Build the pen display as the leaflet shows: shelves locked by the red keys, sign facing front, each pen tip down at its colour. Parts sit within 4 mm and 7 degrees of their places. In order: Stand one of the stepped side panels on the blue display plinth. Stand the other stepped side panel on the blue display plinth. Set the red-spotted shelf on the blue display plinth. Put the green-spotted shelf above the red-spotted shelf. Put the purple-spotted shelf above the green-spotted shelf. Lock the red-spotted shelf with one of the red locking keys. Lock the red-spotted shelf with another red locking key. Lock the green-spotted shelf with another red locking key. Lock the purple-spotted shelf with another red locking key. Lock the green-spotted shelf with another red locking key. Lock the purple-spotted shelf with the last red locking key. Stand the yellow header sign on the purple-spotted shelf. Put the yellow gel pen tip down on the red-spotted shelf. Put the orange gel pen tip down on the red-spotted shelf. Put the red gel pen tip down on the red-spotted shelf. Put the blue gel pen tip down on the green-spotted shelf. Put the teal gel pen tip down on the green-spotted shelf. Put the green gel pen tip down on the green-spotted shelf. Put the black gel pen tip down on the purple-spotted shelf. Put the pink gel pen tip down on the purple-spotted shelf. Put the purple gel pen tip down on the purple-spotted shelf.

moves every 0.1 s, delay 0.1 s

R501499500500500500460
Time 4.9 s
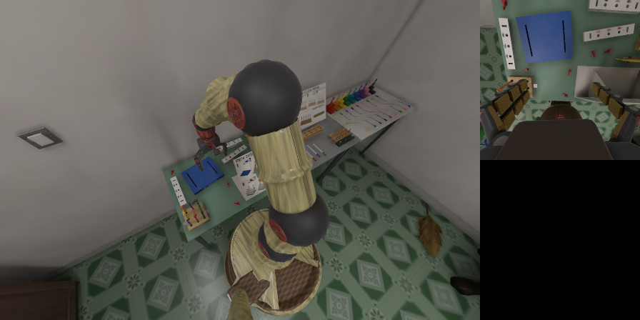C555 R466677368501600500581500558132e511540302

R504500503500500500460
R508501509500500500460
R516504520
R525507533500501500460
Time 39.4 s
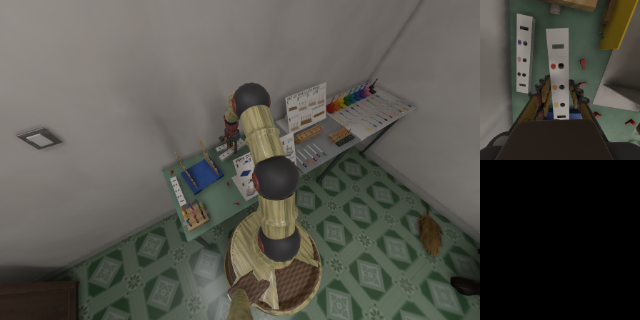C555 R487716419500600501574501432037e509572347

R484478471499463499500
R479476462500460499500
R476474454500459500500
R474473450500459500500
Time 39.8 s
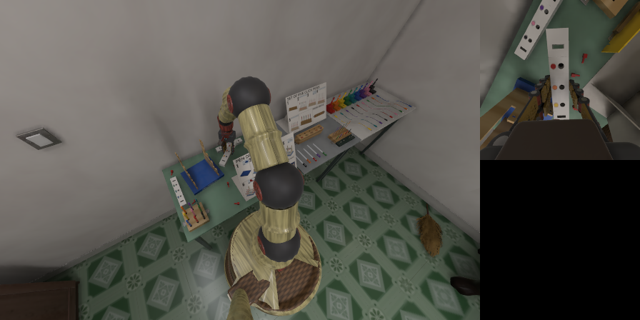C555 R480707405500600501598500479037e507562336

R473473449499459500500
R473473450499459500500
R473474450499459500500
R474475451499459500500
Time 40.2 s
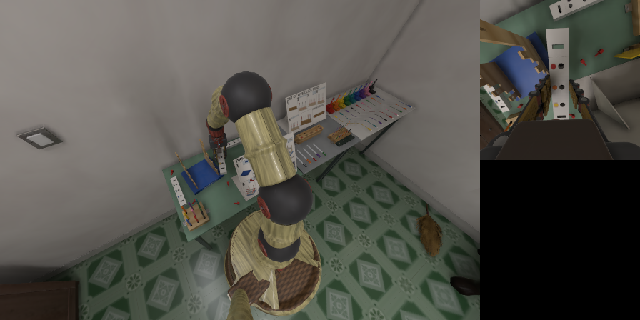C555 R469697386500600501593500536037e505552321

R476477453499460500500
R478480459499461500500
R480487471499460500500
R482495482499459500500
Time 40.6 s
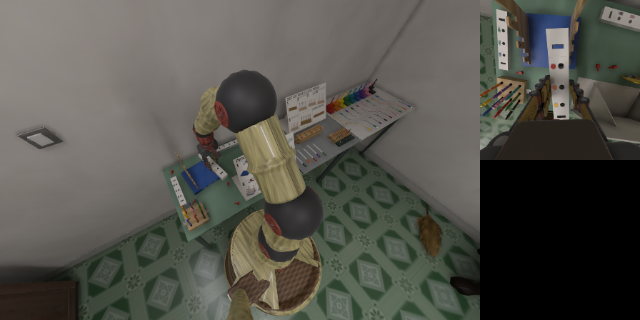C555 R460690370500600501560499580037e504547310

R483503493499459500500
R485508499499459500500
R487511502500458500500
R489512504500458501500
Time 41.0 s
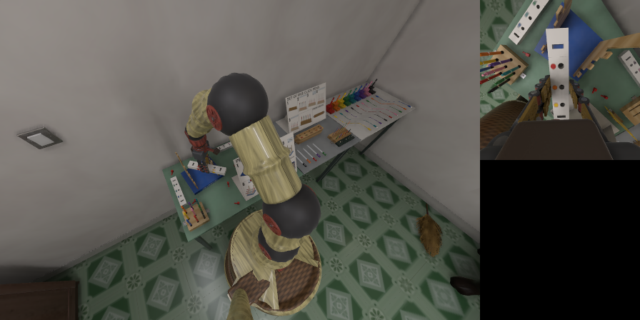C555 R454693369501600500507500600037e500549311

R490512505501458501500
R492512505501460501500
R494511504501465500500
R495511503500471500500
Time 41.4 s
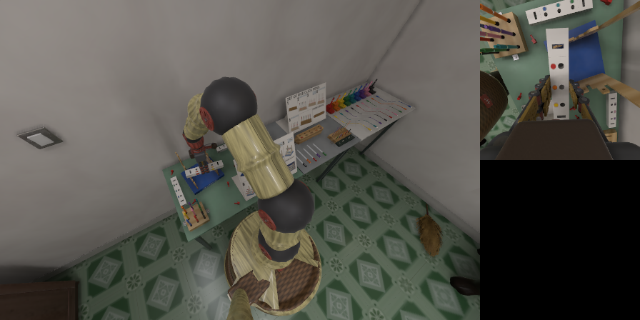C555 R450698371500600500454500589037e496553315

R495515503500480500500
R495521503500489501500
R497528503501496501500
R499531502
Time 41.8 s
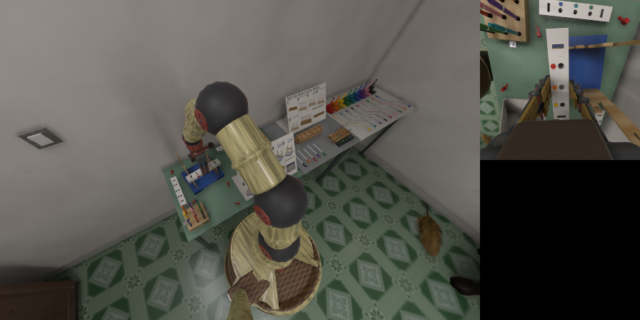C555 R448707372500600500437500578037e492558320

R501525501
R501515500
R502505499500500500500
hold
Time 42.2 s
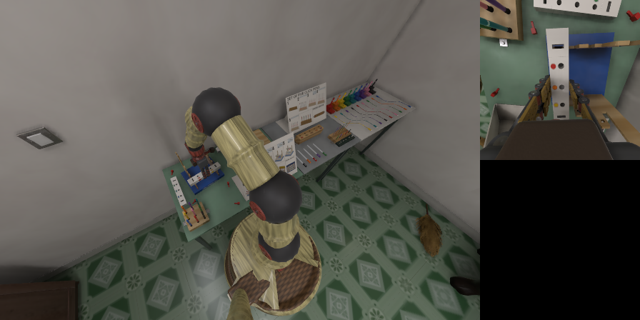C555 R448715372500600500437500578037e489562323

hold
hold
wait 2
R502499500
R502499501
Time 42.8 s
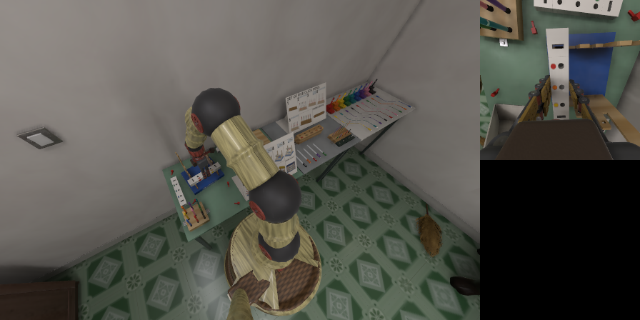C555 R448715372500600500437500578037e489562323

hold
hold
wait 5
R502500500
R501502500
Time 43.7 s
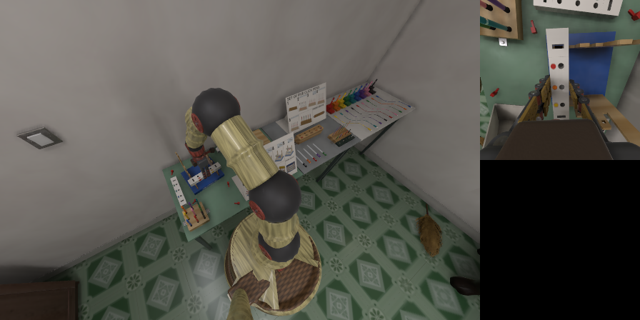C555 R448716372500600500437500578037e489563323

R501504499
R501504499
R502505499
R502504500
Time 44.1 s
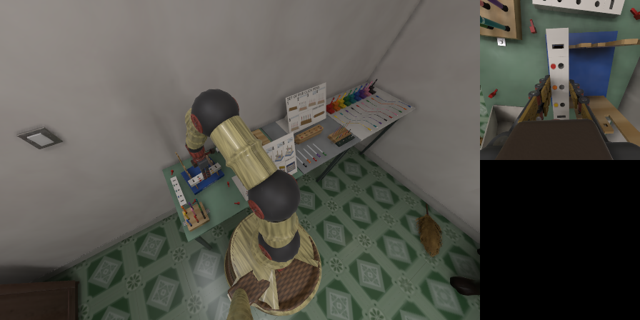C555 R448718372500600500437500578037e488564324

R501504500
R501504500
R501504500
R501504500
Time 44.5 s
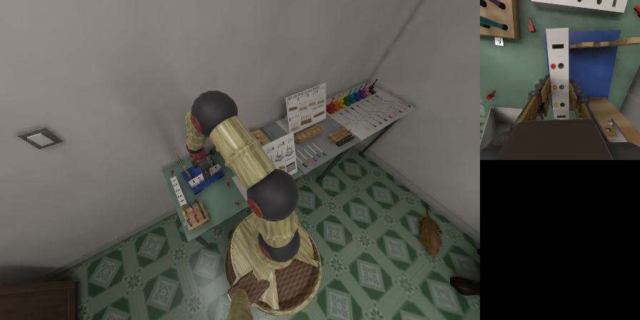C555 R448721372500600500437500578037e487566325

R501504500
R501505499
R501504500
R502504500
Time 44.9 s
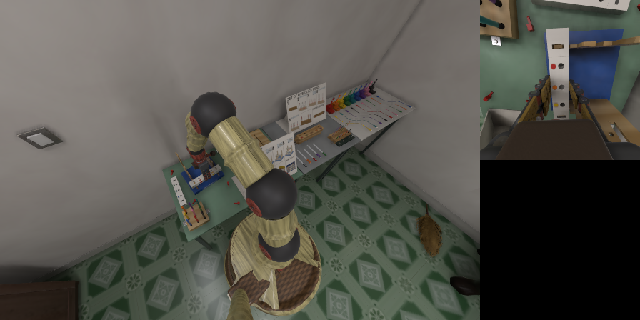C555 R448723372500600500437500578037e486567326

R502504500
R502504499
R501504499
R501504500
